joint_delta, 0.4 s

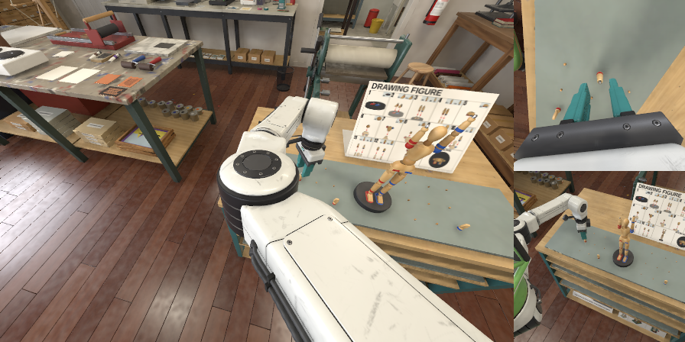R joints -38 77 97 62 -82 -78 49, 914 23 924, 0 0 -100, 97 25 0, 34. Torso joints 506. Base. Camera 518 194 1420, 62 -1 -79, -1 -100 0

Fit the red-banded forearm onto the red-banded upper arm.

R501492502494507508502500 B500500500
